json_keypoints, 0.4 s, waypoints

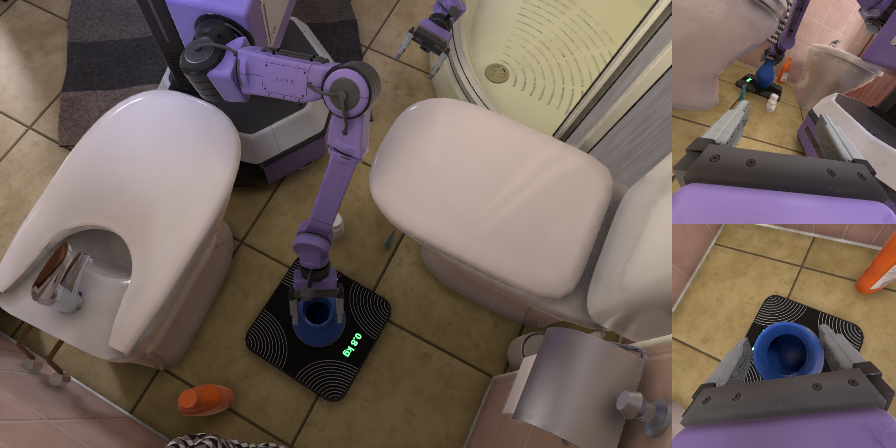R 365 -607 200, 17 -62 -77, -96 -28 1, 94. L 457 110 271, -27 -96 -7, -95 25 20, 94. Camera 464 -800 1361, -9 35 -93, 97 24 0
{"right": {"points": [343.8, -532.3, 292.2, 419.3, -590.9, 200.0, 309.8, -622.5, 200.7]}, "left": {"points": [488.8, 225.6, 279.4, 402.7, 124.6, 282.3, 510.7, 96.1, 259.7]}}

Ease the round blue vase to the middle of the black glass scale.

{"right": {"points": [331.7, -491.3, 340.7, 407.3, -549.9, 248.5, 297.8, -581.4, 249.2]}, "left": {"points": [488.8, 225.7, 279.7, 402.7, 124.6, 282.6, 510.7, 96.1, 260.0]}}
